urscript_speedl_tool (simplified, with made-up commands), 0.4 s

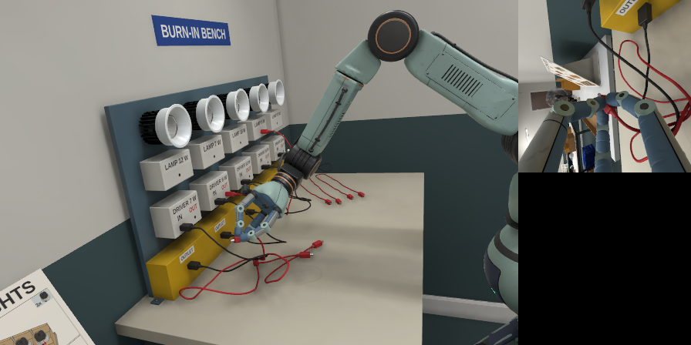R -86 356 778, -66 45 -60, 57 82 -1, 5, tips 0 -7 144, 12 4 146, -12 4 146. Base. Camera 1298, -3 27 96, 99 13 0

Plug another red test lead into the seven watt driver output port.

speedl(in_tool([0.116, -0.067, -0.041, 0.38, 0.78, 1.03]), a=5)
rq_move(243)
set_thumb([0.000, 0.000, 0.000])
set_index([0.003, 0.000, 0.003])
set_middle([0.000, 0.000, 0.000])
set_base([0.000, 0.000, 0.000])
